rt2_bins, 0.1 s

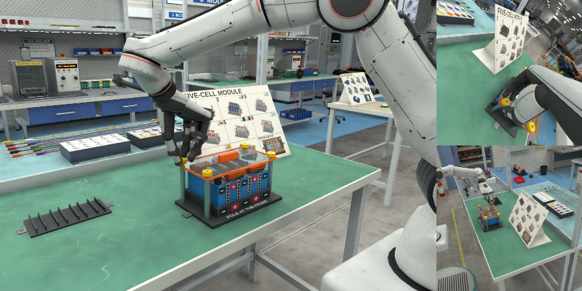R 623 222 150, 0 0 -100, 29 -96 0, 20, tips 14 45 175, 35 84 178, 8 89 177, -14 59 80, -31 59 73. Base. Camera -107 625 438, 78 -56 -30, -58 -82 1

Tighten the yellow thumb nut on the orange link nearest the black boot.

0 128 128 128 128 128 128 177 129 128 128 128 129 128 128 128 128 128 128 130 128 127 130 128 128 128
